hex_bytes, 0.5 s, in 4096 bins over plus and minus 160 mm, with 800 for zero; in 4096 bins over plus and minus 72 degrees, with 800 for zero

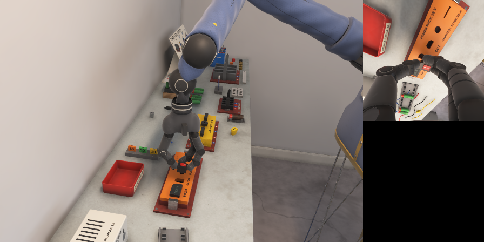R 18 568 787, 1 100 -5, 98 0 22, 14, tips 0 -19 175, 15 7 173, -15 28 179. Base. Camera 670, 2 47 88, 100 -4 0

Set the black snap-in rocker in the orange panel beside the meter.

7ED7B79177C480E854FFF800800800800800800800800800800800800
